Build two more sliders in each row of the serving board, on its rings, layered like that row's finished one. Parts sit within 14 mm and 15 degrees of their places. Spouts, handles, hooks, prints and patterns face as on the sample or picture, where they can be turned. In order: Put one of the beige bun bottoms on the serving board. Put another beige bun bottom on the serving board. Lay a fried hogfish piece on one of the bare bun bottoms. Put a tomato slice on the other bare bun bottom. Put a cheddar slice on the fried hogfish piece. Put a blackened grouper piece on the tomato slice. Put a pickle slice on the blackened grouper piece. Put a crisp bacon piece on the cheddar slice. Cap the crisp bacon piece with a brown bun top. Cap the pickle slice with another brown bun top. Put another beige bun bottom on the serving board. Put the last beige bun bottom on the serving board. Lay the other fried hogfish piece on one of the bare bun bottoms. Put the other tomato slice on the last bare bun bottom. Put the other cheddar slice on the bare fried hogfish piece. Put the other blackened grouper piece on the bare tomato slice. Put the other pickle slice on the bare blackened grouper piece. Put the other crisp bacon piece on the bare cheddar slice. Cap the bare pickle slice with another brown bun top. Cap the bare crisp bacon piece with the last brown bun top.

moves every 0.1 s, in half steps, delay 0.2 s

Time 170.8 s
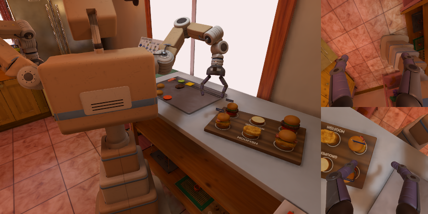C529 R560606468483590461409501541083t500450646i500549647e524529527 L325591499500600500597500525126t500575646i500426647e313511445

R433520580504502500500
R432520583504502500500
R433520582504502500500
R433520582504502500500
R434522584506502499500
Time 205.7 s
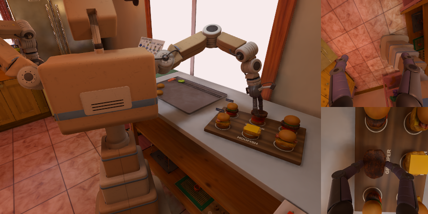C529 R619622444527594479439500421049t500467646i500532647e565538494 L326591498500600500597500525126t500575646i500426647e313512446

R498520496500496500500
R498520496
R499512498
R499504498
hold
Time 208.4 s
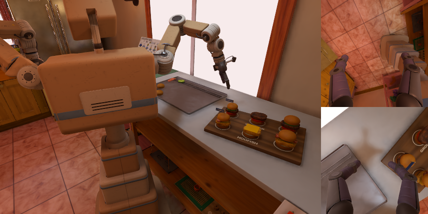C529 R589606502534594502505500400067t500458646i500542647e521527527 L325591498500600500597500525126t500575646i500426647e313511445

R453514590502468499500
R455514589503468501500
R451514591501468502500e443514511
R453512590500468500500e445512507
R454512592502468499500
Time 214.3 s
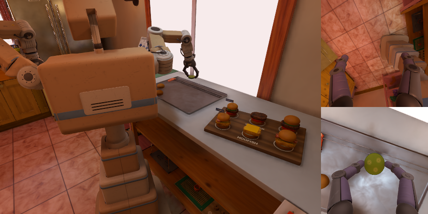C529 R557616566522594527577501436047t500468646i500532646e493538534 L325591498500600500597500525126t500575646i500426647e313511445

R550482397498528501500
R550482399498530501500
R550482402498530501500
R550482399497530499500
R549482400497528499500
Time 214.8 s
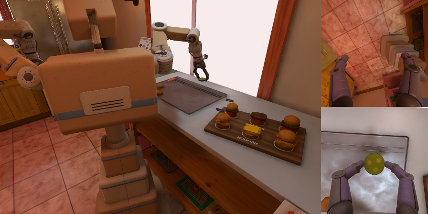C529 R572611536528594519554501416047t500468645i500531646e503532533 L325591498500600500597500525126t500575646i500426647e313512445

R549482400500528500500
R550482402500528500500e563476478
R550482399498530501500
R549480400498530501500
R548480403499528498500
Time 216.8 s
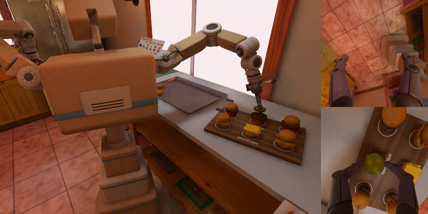C529 R619619443532594488465500406047t500468645i500531646e566537492 L326591498500600500597500525126t500575646i500426647e313512446

hold
hold
R499508498
R499518498
R498518496
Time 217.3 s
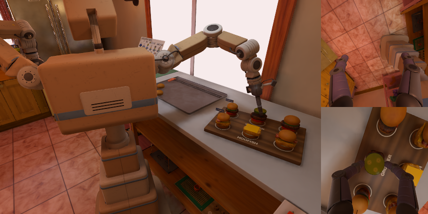C529 R619620443532594488465500406047t500468645i500531646e566537492 L326591498500600500597500525126t500575646i500426647e313512446

R499510498
R497504499
hold
hold
hold
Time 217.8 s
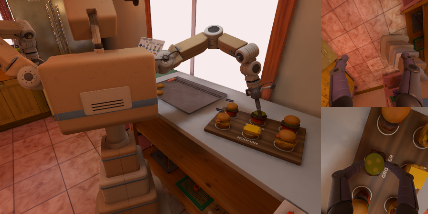C529 R619623444532594488465500406047t500468645i500531646e566538492 L325591498500600500597500525126t500575646i500426647e313512446

Rt500502500i500497500
R499496498t500501500i500499500
R499494498t500498500i500502500
R499490498t500495500i500504500
R497478499t500491500i500509500
R494462505
R483444524502496499500t500496500e475460521
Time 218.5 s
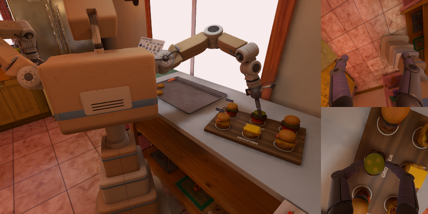C529 R619620444532594488465500406059t500462646i500537647e566537492 L326591498500600500597500525126t500575646i500426647e313512446

R472434543499492498500i500502500
R461436562499490498500
R453446577500488500500
R450460583500486500500
R446470585501486497500
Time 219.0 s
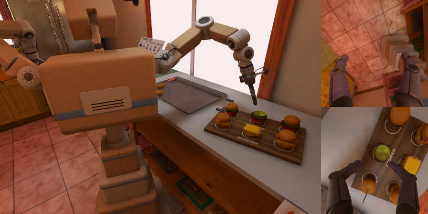C529 R611606458535593490472500404064t500459646i500540647e554526504 L325591499500600500597500525126t500575646i500426647e313511446

R446482589501486497500
R446494589500484500500
R444502590500484500500
R446508589502484499500
R445510592501484497500
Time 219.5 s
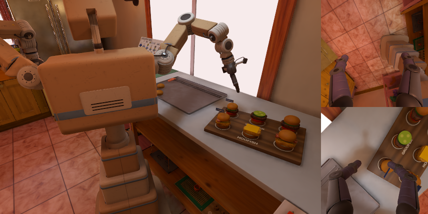C529 R597603482538592494486500401064t500459646i500540647e533525521 L325591499500600500597500525126t500575646i500426647e313511446

R447512591501486497500
R446514589500486500500
R446514589500484500500
R446512589501484497500
R448512588503486496500e411522509
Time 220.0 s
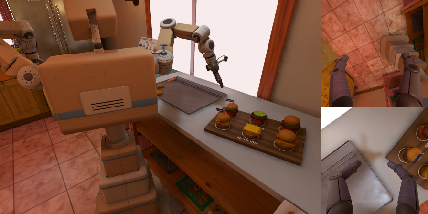C529 R582607508541591500500499400064t500459646i500540647e508532532 L325591499500600500597500525126t500575646i500426647e313511445

R448512588502486499500e417522503
R448512588502484499500e422528501
R447514591501484497500e424528495
R447514591501484497500e434530493
R447514591502484499500e440528492
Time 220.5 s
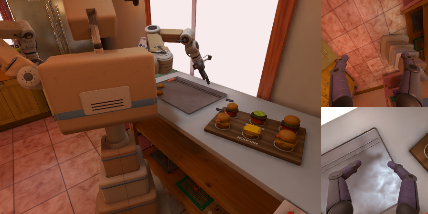C529 R567611533543590506514499401064t500459646i500540647e485539533 L325591498500600500597500525126t500575646i500426647e313511445

R449514590504484498500e453522490
R447514591504484498500
R448512588501484497500
R449512590501484497500
R449514590504484498500
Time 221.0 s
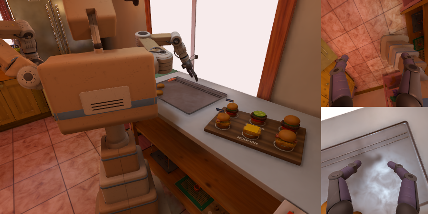C529 R553615558544589512528499404064t500459646i500540647e473545530 L325591498500600500597500525126t500575646i500426647e313511445

R450514587504484498500
R450512587502484499500
R450512592504484498500
R450514589504484498500
R450512587504484498500
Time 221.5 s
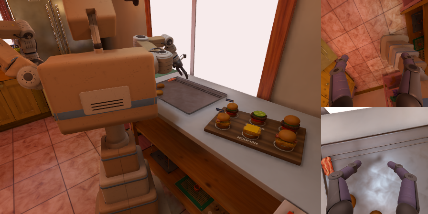C529 R537620586543588520543500410064t500459646i500540647e471549531 L325591498500600500597500525126t500575646i500426647e313511445

R450514589504484498500
R453518586504486498500
R459522576502486499500
R472524556502490499500
R486526534502494499500
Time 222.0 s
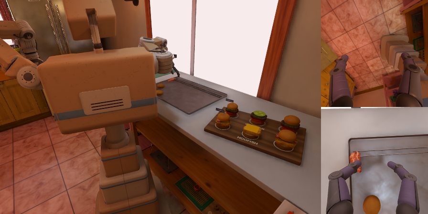C529 R524625608542587526554499416064t500459646i500540647e482554535 L325591498500600500597500525126t500575646i500426647e313511445

R495516513503496501500
hold
hold
hold
hold
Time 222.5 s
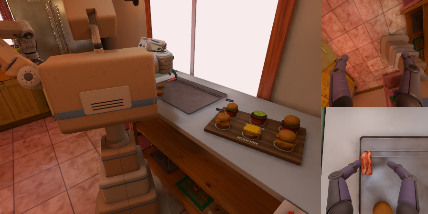C529 R522628613541587528556500417064t500459646i500540647e488557537 L325591498500600500597500525126t500575646i500426647e313511445

hold
hold
R504498494
hold
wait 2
R501506493t500510500i500490500
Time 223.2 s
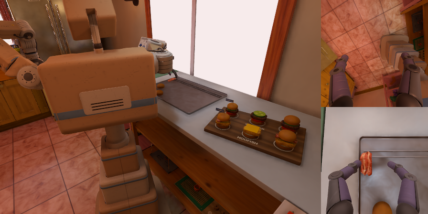C529 R522629613541587528556500417064t500459646i500540647e488557537 L325591498500600500597500525126t500575646i500426647e313511445

R503512492t500503500i500495499
R504516494t500504500i500496500
R502518495t500504500i500495500
R502520495t500504500i500495500
R500518496t500504500i500496500
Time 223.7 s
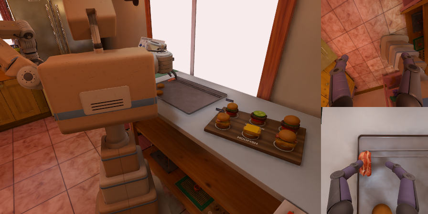C529 R522632612541587528556500417053t500465646i500534647e488559537 L325591498500600500597500525126t500575646i500426647e313511445

R500512496t500503500i500496500
R502506495t500504500i500494499
R504502494t500502500i500497500
R505500488t500500501i500501500
R510502484t500499500
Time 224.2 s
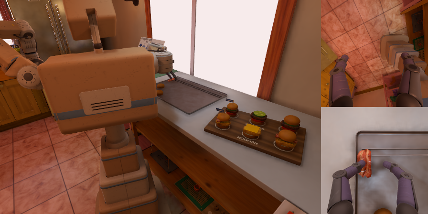C529 R522636612541587528556500417040t500470646i500527646e488561537 L325591498500600500597500525126t500575646i500426647e313511445

R513502480
R515502477
R514502475t500502500
R515500477499500498500t500503500
R513500480
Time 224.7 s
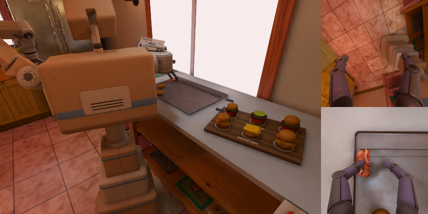C529 R525636609541587529556501417046t500467646i500529646e483561536 L325591498500600500597500525126t500575646i500426647e313511445

R507494488t500504500
R502490495
R499486503t500501500
R493486508t500499500
R488488512
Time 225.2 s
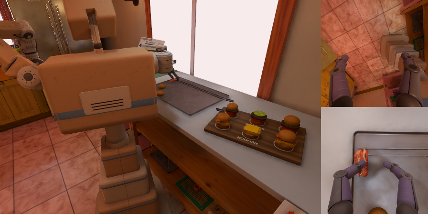C529 R526634608542586529556500417042t500471646i500529646e481560535 L325591498500600500597500525126t500575646i500426647e313511445

R487494515
R489496514
R490498512
R494498505
R499498498
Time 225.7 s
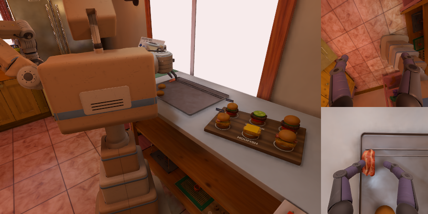C529 R522633612542586528556500417043t500470646i500529646e487560537 L325591498500600500597500525126t500575646i500426647e313511445

hold
hold
R506502504
R512504514
R514508515
R513506509
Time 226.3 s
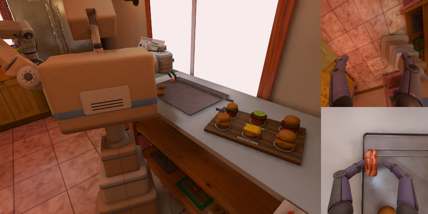C529 R523634614542586528556500417043t500470646i500529646e493562538 L325591498500600500597500525126t500575646i500426647e313511445

R508504503
R503500496
R503500492
R505498487
R508498485
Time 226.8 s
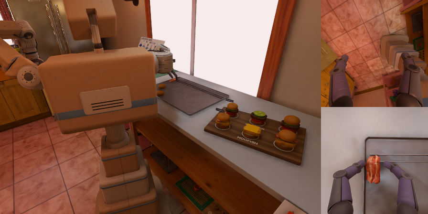C529 R525636616542586528556500417043t500470646i500529646e500564538 L325591498500600500597500525126t500575646i500426647e313511445

R507498483
R507498483
R506498486
hold
hold
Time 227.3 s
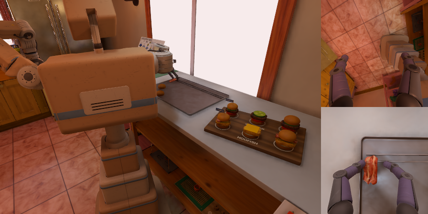C529 R527636614542586529556500417043t500470646i500529646e495563538 L325591498500600500597500525126t500575646i500426647e313511445

R501496493
hold
R502498490500502500500
R504500485500506500500
R504502480500510500500
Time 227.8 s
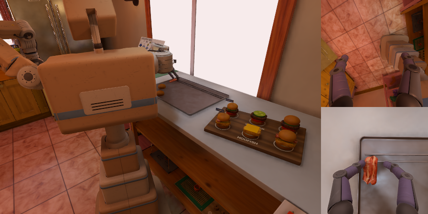C529 R527636614542586528556500417043t500470646i500529646e494563538 L325591498500600500597500525126t500575646i500426647e313511445

R503504479500516500500
R499506480498518501500
R495506485498518501500
R488508493500518500500
R482508495500518500500
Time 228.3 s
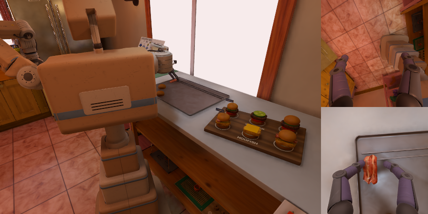C529 R526637610545586522544500410044t500469646i500529646e494563538 L325591498500600500597500525126t500575646i500426647e313511445

R487500495500514500500e531526500
R495494494500508500500e518516500
R499496494
hold
hold
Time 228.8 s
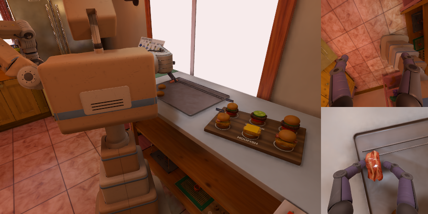C529 R524638610547586517534500406043t500470646i500529646e500567538 L325591498500600500597500525126t500575646i500426647e313512445

Rt500505500i500495500
hold
Rt500505500
Rt500505500i500496500
Rt500505500i500496500
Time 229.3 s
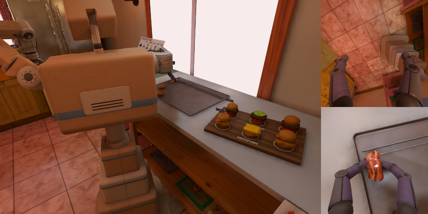C529 R524638610547586517534500406034t500475646i500525646e499567538 L325591498500600500597500525126t500575646i500426647e313512445

Rt500501500i500499500
Rt500503498i500494498
Rt500504498i500493498
R501490493t500506498i500492498
R501476493t500505499i500493499
R503456492
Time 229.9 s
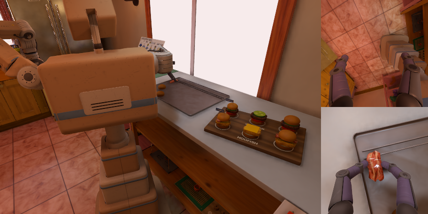C529 R524637610547586517534500406030t500477646i500524646e499567538 L325591498500600500597500525126t500575646i500426647e313512445

R506436486
R516434465498504501500i500493498e464442495
R533448437498510501500e428454489
R546458417498514501500e412474484
R550466408499518503500e425492484
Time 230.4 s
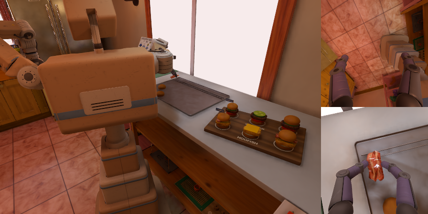C529 R528624604547587516532500405030t500477646i500523647e489555537 L325591498500600500597500525126t500575646i500426647e313511445

R555476404499518503500e443494484
R558484400498518501500
R558484400497518499500
R555486399496518500500
R551486401496516502500
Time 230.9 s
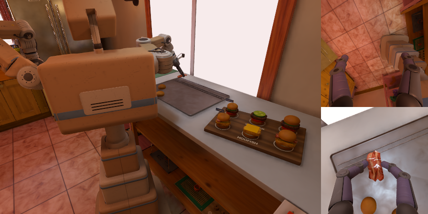C529 R543617577548588509515502401030t500477646i500523646e473553532 L325591498500600500597500525126t500575646i500426647e313512445

R551486401496516502500
R551486401496518502500
R551486401496518502500
R549486400496516502500
R546484399496516502500e522486509
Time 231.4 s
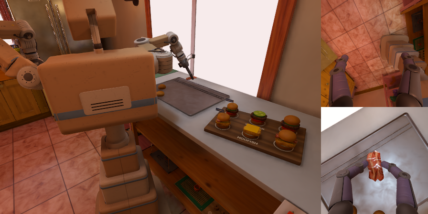C529 R555613553546589502501502400030t500477646i500523646e474553532 L325591498500600500597500525126t500575646i500426647e313512445

R548482398498518501500
R544484400498516501500
R542484401496516502500
R542484399496518502500
R542484399498518501500
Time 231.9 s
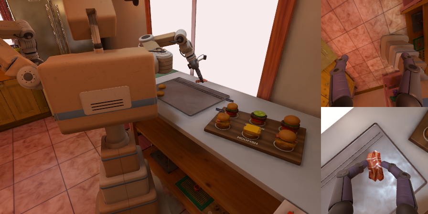C529 R567609527545589495486501401030t500477646i500523646e483549535 L325591498500600500597500525126t500575646i500426647e313511445

R541482397500516500500
R538482396499516503500
R538482396499516503500
R536484397498516501500
R535486395500516500500
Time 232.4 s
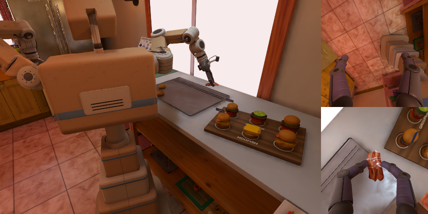C529 R578604497541590487470501405030t500477646i500523646e504541536 L325591498500600500597500525126t500575646i500426647e313511445

R533486396500516500500
R532490397499516503500
R532494397499516503500
R531496395500516500500
R531498395500516500500
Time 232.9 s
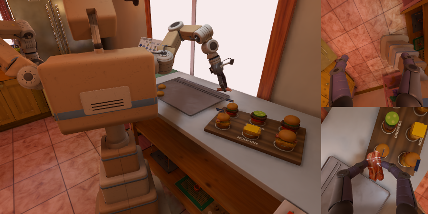C529 R587602468537591482456500410030t500477646i500523646e531533526 L325591498500600500597500525126t500575646i500426647e313511445

R528502395500516500500
R526510395500516500500
R525520396500516500500
R524528399500514500500
R524534399500514500500
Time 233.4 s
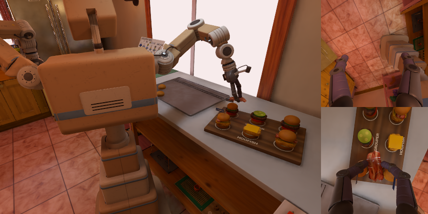C529 R594605443534591477444500417030t500477646i500523646e554532508 L325591498500600500597500525126t500575646i500426647e313511446

R521538407500514500500
R518540420500512500500
R513540440499508498500
R506536462499504498500
R502524481
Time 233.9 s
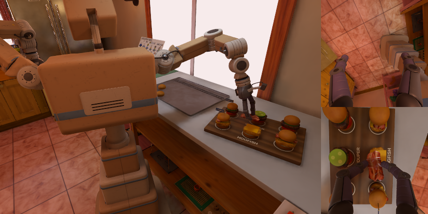C529 R599616421530592474435500424030t500477646i500523646e569544489 L326591498500600500597500525126t500575646i500426647e313511446

R500510491499502498500
hold
R499496498
hold
hold
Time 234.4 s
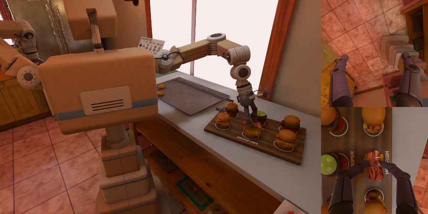C529 R600620418530592473434500425030t500477646i500523646e570546487 L325591499500600500597500525126t500575646i500426647e313511446

hold
R496498500
hold
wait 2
R502508495502506499500
R504518494502510499500
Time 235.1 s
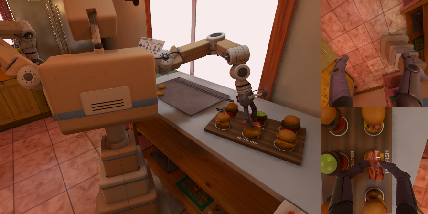C529 R599620419530592473434500425030t500477646i500523646e570546488 L325591498500600500597500525126t500575646i500426647e313511446

R503518496500508500500
R502512499
R499504498500500500500
hold
hold
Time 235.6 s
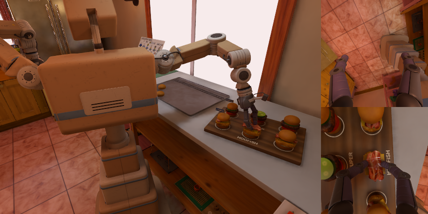C529 R600624418529592472430500428030t500477646i500523646e570546487 L326591499500600500597500525126t500575646i500426647e313511446

hold
R499498498t500503499i500495498
R499496498t500501500i500498500
Rt500499500i500501500
R499492498t500497500i500503500
R498478501t500495500i500505500
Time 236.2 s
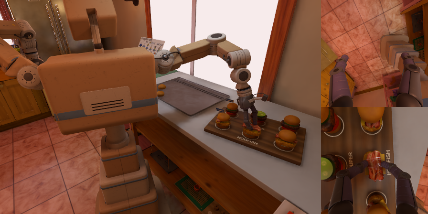C529 R600624418529592472431500428031t500476646i500524646e570546487 L325591498500600500597500525126t500575646i500426647e313511446

R498462510t500483500i500517500
R494448532500498500500t500481500i500519500
R490438556
R486442580503496501500
R482452594
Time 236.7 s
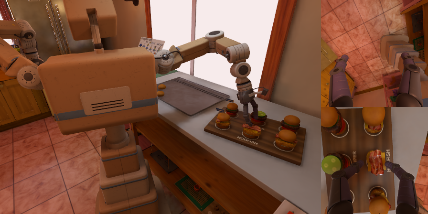C529 R599615423529591472431500427065t500459646i500540647e565539495 L326591498500600500597500525126t500575646i500426647e313511446

R480458599501496502500
R479462597501496502500
R475470599501496502500
R473480603502496504500
R469490600504496503500
